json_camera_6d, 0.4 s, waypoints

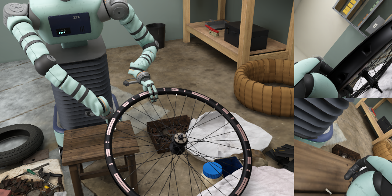R -169 150 1484, 8 89 44, 43 -43 79, 30, tips 14 9 105, 13 65 92, 5 36 63. L 27 10 1300, 32 94 -13, -31 23 92, 0, tips 11 -38 101, 17 -39 103, 3 -38 102. Camera 1116, -6 -89 -45
{"right": {"position": [-0.169, 0.150, 1.484], "rotation": [-0.900, -0.123, 0.419, 0.428, -0.433, 0.793], "gripper": 0.030, "thumb": [0.014, 0.009, 0.105], "index": [0.013, 0.065, 0.092], "middle": [0.005, 0.036, 0.063]}, "left": {"position": [0.027, 0.010, 1.300], "rotation": [-0.895, 0.254, -0.366, -0.311, 0.230, 0.922], "gripper": 0.000, "thumb": [0.011, -0.038, 0.101], "index": [0.017, -0.039, 0.103], "middle": [0.003, -0.038, 0.102]}}

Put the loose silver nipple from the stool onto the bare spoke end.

{"right": {"position": [-0.169, 0.153, 1.486], "rotation": [-0.903, -0.114, 0.415, 0.420, -0.438, 0.795], "gripper": 0.027, "thumb": [0.012, 0.008, 0.095], "index": [0.013, 0.062, 0.091], "middle": [0.005, 0.036, 0.062]}, "left": {"position": [0.027, 0.010, 1.300], "rotation": [-0.895, 0.254, -0.366, -0.314, 0.224, 0.923], "gripper": 0.000, "thumb": [0.017, -0.056, 0.093], "index": [0.016, -0.022, 0.093], "middle": [0.004, -0.035, 0.100]}}
